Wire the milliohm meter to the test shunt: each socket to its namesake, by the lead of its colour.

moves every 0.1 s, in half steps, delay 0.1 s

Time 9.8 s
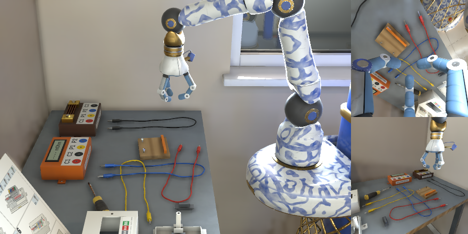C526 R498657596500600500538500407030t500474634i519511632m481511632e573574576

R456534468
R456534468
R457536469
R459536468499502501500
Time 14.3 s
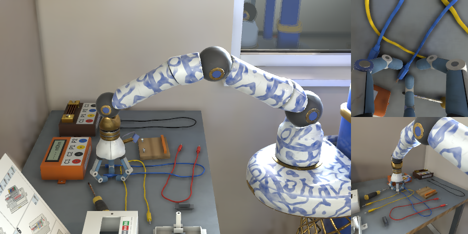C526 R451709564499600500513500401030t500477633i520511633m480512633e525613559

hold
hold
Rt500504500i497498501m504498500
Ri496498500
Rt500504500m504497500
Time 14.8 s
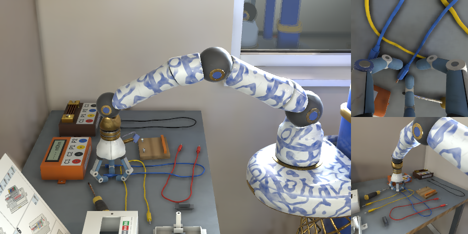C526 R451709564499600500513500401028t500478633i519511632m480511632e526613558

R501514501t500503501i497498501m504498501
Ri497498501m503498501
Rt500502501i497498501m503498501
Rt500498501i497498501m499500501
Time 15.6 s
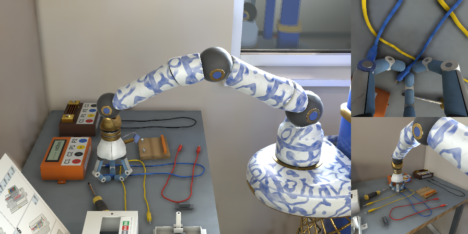C526 R452709564500600500513500401015t500483631i512507631m486508631e526613558

Ri497498501
hold
hold
Ri497498501
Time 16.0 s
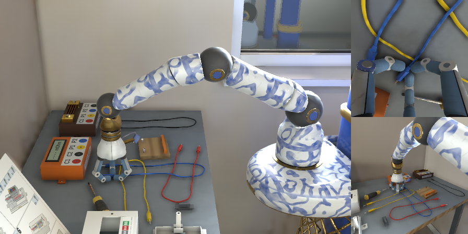C526 R452709564500600500513500401014t500482631i509506631m486508631e526613558

Rt500501500i499499500m501500500
Rt500503499i496498498m505498498
Rt500506498i494496496m508496496
Ri494496496
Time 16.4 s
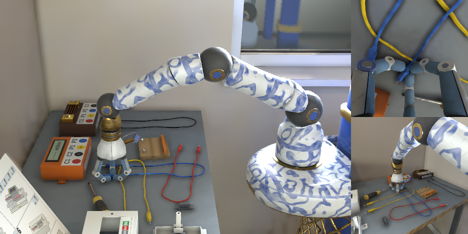C526 R452709564500600500513500401011t500483631i507505630m487508631e526613558

Rt500505499m505496497
hold
Ri496497498m504496498
hold
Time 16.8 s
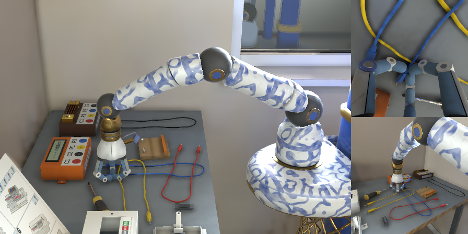C526 R452710564500600500513500401005t500485630i505504629m491507629e525613558

hold
hold
hold
R501504499
R501496499
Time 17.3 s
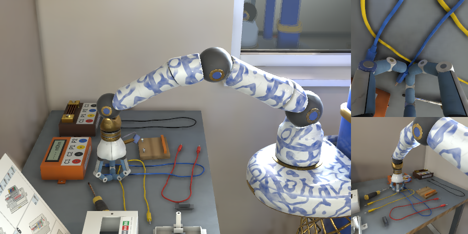C526 R452710564500600500513500401005t500485630i505504629m491507630e525613558

R501484499t500505499i495496497m505496497
R500470500
R500468500t500504499i498497499m503497499
Rt500505498i497497498
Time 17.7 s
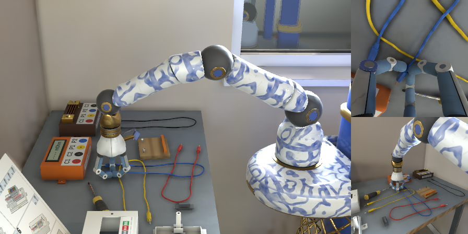C526 R452705564500600500513500401004t500485632i504503630m491506630e526612558

hold
Rm504496497
hold
R499488499500502500500t500508496i493495495m507494495
R497468497500506500500t500510494i491493492m510493492
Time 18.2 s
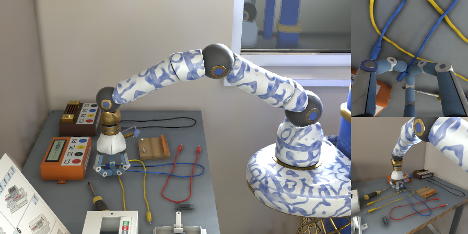C526 R452704564500600500513500401004t500486632i504504631m491506631e527611559

R497446494500520503500
R496428493500542508500i491493492
R494418489500560514500t500510494i490493492m511492492
R491418483497566520500t500512493i488492490m512491490
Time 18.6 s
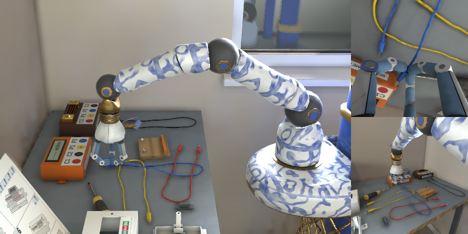C526 R451692563496600501492500400003t500486632i504503630m492506631e530607558

R486426475495568526500t500513492i487491488m514491489
R478436468493570530500t500514491i486491487m515490488e543470461
R473446459489570531500e539480457
R468460452483566531500e533490457
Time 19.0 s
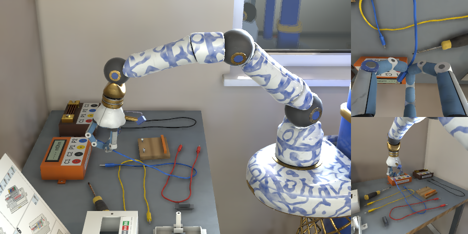C526 R447678557478597503446490416002t500487632i503503631m492506631e539599552

R464470457479564533500
R459476465476564533500
R454476481474564533500
R452480498471562533500
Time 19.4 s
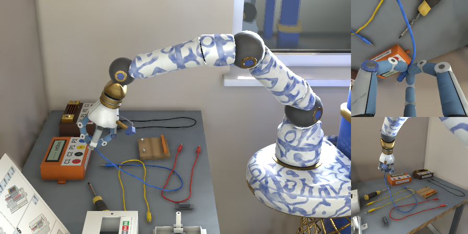C526 R438671549458591504420464453002t500487632i503503631m492506631e544598544

R454484513469562532500
R454488525466560532500
R458490532465558533500
R462490536462558536500
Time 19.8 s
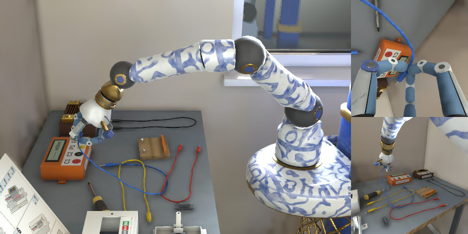C526 R428668552441580507420441500002t500487632i503503631m492506631e544600540

R467494537461556534500
R467496543459552536500
R469496546458550537500
R475496551457550539500
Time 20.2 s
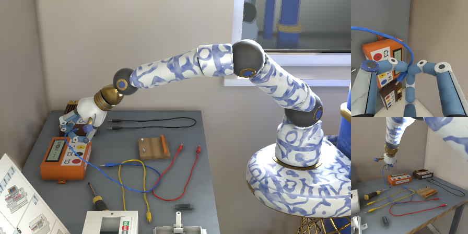C526 R420666561426566512446431547002t500487632i503503631m492506631e544602539

R481500551458546537500
R487502554459540536500
R495504554464534534500
R499500552465532533500
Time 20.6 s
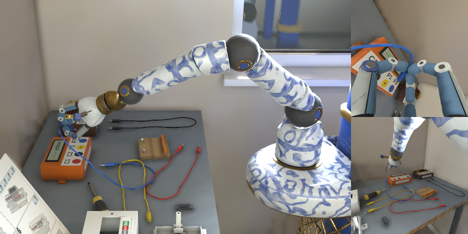C526 R416666572416550520483441579002t500487632i503503631m492506631e541600545

R502498552464530537500t500511493i489493491m511492491
R506504554461528540500t500510494i490493492m510492492
R511506561460520542500t500511493i489492491m511492491
R515510562462508539500t500513491i487491488m513491489
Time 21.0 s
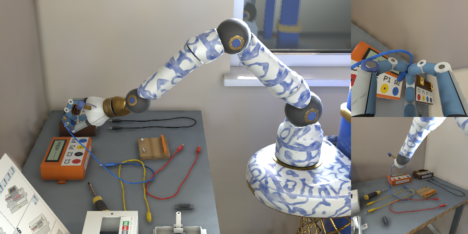C526 R417666584410533528515463592003t500487633i503503631m492506631e538595565

R516514563472494534500t500514490i486490486m514490487
R516520563485482530500i485490486m515489487
R513532555493474524500t500514490
R510550544499472518500
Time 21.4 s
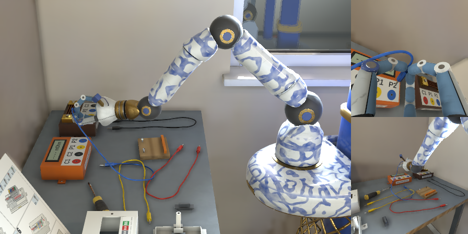C526 R420669596403515518516484597002t500487633i503503631m492506631e535597581

R506556525502478513500
R504550510
R501534501t500513491i487491488m513491488
R500516500t500511493i490493491m511492491
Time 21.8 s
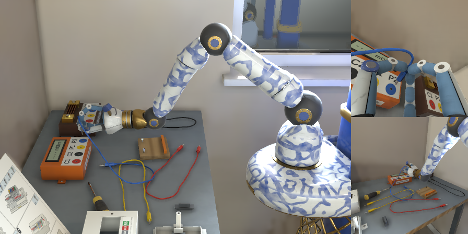C526 R421679600401508506505484599002t500487633i503503631m492506631e529606592

hold
hold
hold
R503508500
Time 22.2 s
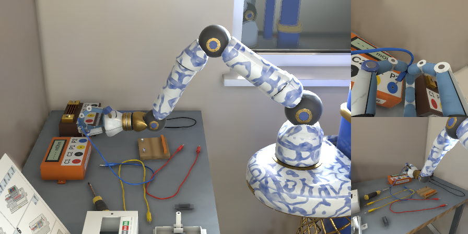C526 R421680600401508506505484599002t500487633i503503631m492506632e528607592

R504516499
R501518501
R496514504
R492512506
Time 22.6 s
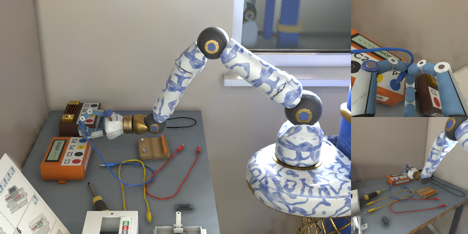C526 R421683600401508506505484599002t500487633i503503631m492506632e527609593

R493510504
R499508501
R501506501
hold
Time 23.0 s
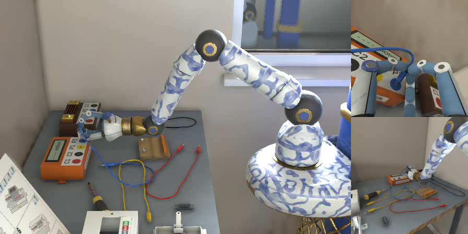C526 R421685601401508506505484599002t500487633i503503631m492506632e526611593

R500504500t500512492i488492489m512491490
R500504500t500514490i486491487m514490488
Rt500515489i485490485m515489486
hold
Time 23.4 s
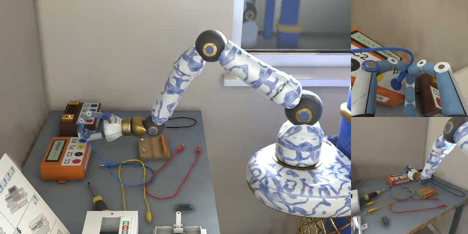C526 R421685601401508506505484599002t500487633i503503631m493506632e526611593

R501504501500500497500i485490486
R503502503494500486500t500515490
R503502506488502472500
R503502506487502465500
R503502506487502462500t500514490i486491487m513490488
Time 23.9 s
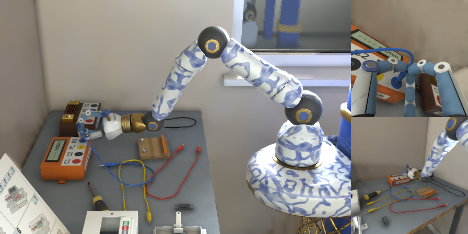C526 R421685601402518506504488599002t500487633i503503631m493506632e528607593

R504504507488504461500t500512491i488492489m512491489
R506506506488504461500t500514490i486491487m513490488
R506510503487504462500t500515488i485490485m515489486
R503510503488504466500t500515489
